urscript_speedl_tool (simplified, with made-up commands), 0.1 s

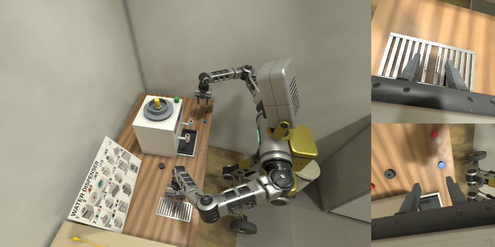R 110 882 945, 1 100 0, 98 -1 -21, 50. L -75 1044 287, -14 75 -65, -98 0 20, 50. Base. Camera 1066, -1 76 65, 100 1 0

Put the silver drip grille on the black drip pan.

right: speedl(in_tool([0.000, 0.000, 0.000, 0.00, 0.00, 0.00]), a=5)
right: rq_move(138)
left: speedl(in_tool([0.000, 0.000, 0.000, 0.00, 0.00, 0.00]), a=5)
left: rq_move(233)
set_base([0.000, 0.000, 0.00])
